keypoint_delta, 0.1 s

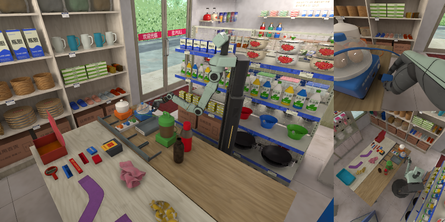R -163 999 1794, -46 83 -31, -58 -1 81, 10, tips 20 36 148, 21 77 150, 8 54 76, -13 52 67. Base. Camera 1043, -1 49 87, 100 1 0

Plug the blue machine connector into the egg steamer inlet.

R491502497492500510504500493t503526491i505473490m500499501r500500500 B500500500
